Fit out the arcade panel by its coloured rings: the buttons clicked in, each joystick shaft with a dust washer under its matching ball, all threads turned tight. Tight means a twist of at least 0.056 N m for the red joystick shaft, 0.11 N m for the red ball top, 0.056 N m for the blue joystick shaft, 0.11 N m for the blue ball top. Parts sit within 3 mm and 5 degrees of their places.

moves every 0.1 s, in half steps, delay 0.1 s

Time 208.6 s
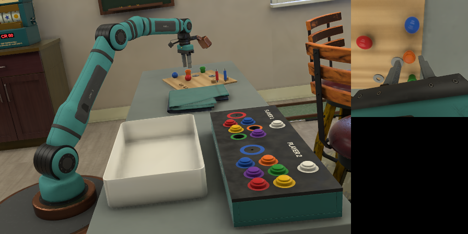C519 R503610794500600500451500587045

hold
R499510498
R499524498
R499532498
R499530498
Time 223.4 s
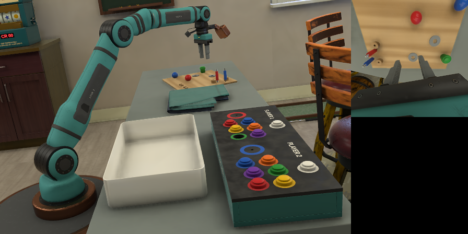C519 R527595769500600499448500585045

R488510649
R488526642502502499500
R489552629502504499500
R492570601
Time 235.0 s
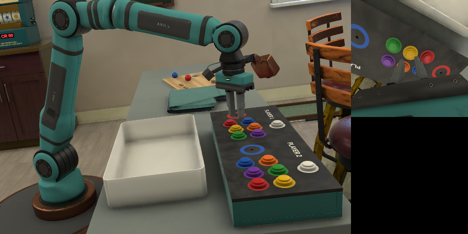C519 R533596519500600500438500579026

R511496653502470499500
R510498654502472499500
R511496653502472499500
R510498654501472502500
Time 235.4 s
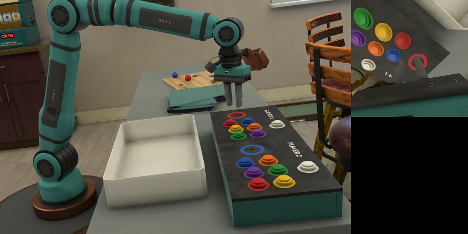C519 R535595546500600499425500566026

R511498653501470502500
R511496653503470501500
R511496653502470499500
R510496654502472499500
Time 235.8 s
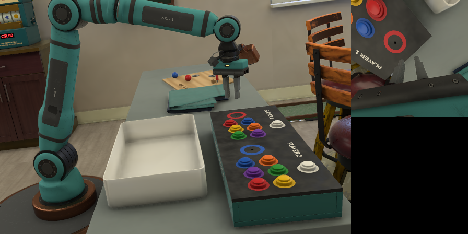C519 R537595566499600499417500555026

R510498654502472499500
R511498653502472499500
R511498653502472499500
R511498653500472500500
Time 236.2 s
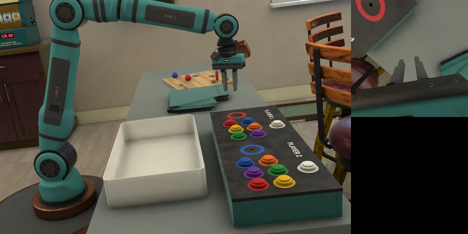C519 R539595590500600500409500542026

R511498653500470500500
R511498653501470502500
R511498653503470501500
R511498653503472501500
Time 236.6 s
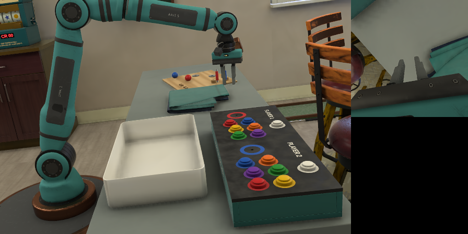C519 R540595614500600499404500527026

R511496653502472499500
R511496653502472499500
R511498653502470499500
R511498653502470499500
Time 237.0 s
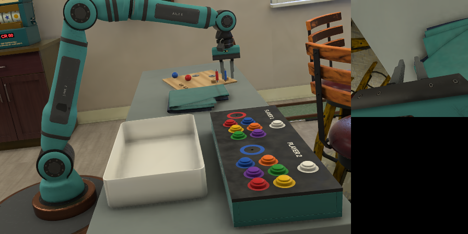C519 R543595641500600499400500509026

R510498651500470500500
R510498651500472500500
R510498651501472502500
R512496650503472501500
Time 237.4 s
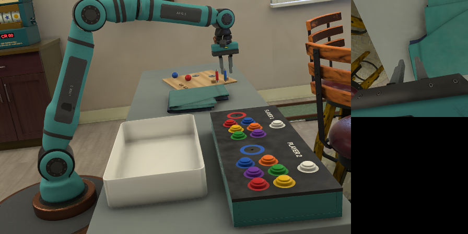C519 R544595664500600499400500493026

R512498650503470501500
R512498650502470499500
R510498651502470499500
R510498651502472499500
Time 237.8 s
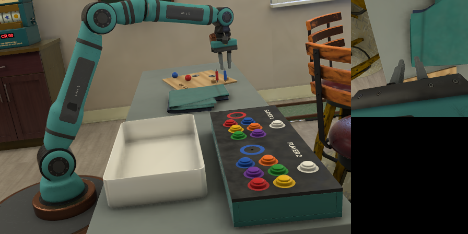C519 R546595688500600500403500478026

R512496650500472500500
R512498650500472500500
R513502647500472500500
R511510645503470501500
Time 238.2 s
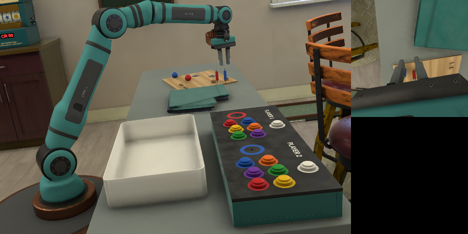C519 R548595709500600499406500465026

R508520626503470501500
R506534594503470501500
R502536558500476500500
R501526528
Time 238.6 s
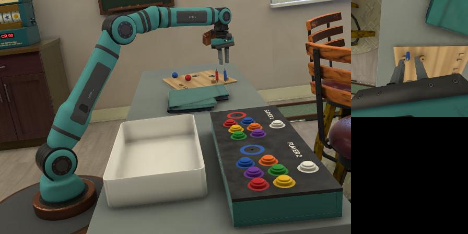C519 R550599731499600500414499449026

hold
hold
hold
hold
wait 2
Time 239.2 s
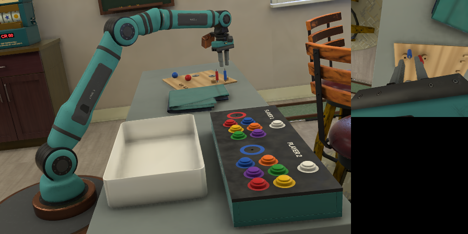C519 R550602733500600499417499445026

R498496494
hold
R498496494
hold
hold
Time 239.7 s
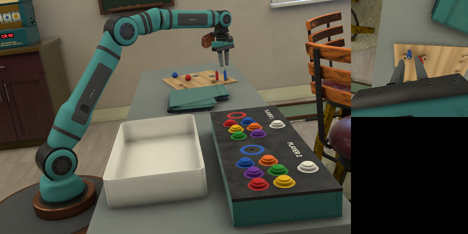C519 R550602733500600499417499445026

R498512497
R498526497
R498540497
R499544498
R499542498
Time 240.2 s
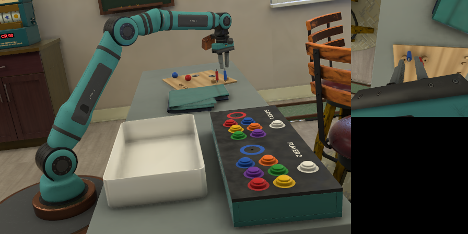C519 R550605733500600499417499445026

R499538498
R499528498
hold
R499504498
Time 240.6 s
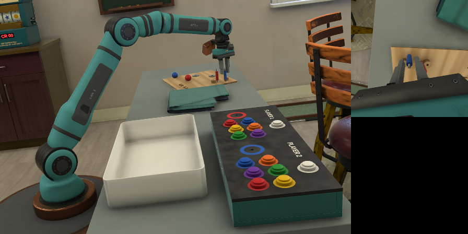C519 R550611733500600499417499445026

hold
R499498498502500499475
hold
hold
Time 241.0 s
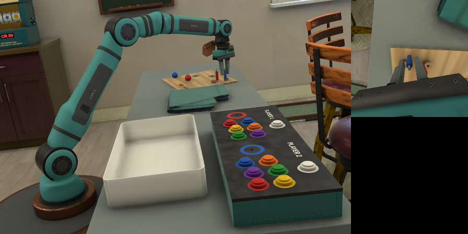C519 R550613733500600500417499445015

hold
R496492498
R498468497
R498438494
R498404475
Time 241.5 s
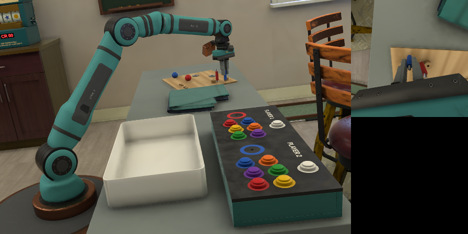C519 R550612733500600500417500445013

R496386450
R494394413
R491412384
R490444361
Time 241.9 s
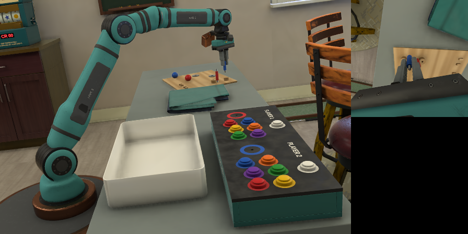C519 R550598727500600500417500445013

R490466349
R489482345
R488490343
R488494343
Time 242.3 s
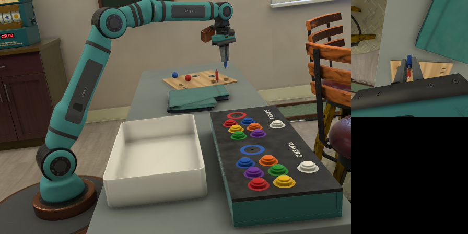C519 R549591705500600500417500445013

R487496341
R487496341
R488496343
R488496343
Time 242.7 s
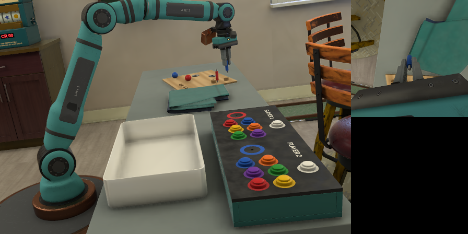C519 R547590681500600501417500445013

R488496343
R490496342
R490496342
R488498343498500501500
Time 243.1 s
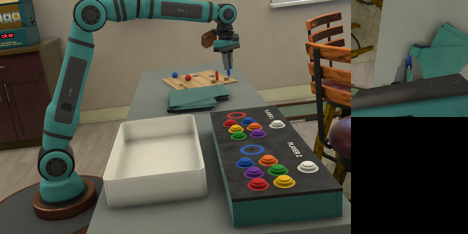C519 R546590656500600501417500445013

R488496343
R488496343
R488496343
R488496343
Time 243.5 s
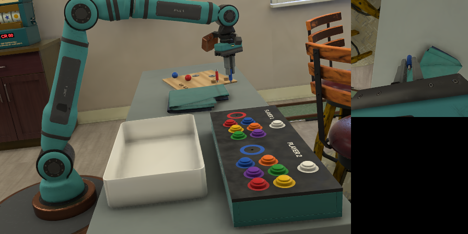C519 R545590632500600501417500444013

R488496343
R488498343
R489498345
R489498345
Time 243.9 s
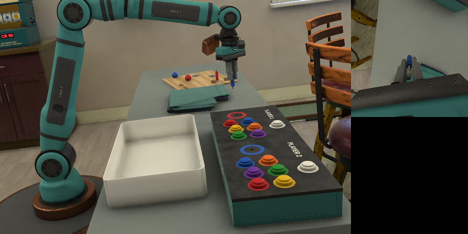C519 R543590608500600501417500444013

R489496345
R489496345
R489496345
R489496345
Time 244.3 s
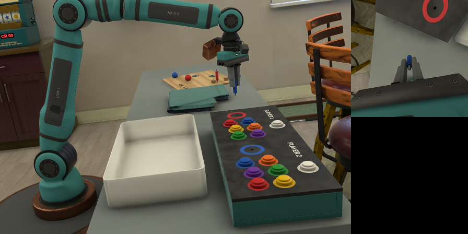C519 R542590583500600501417500445013

R489498345
R488498346
R488498346
R488496346
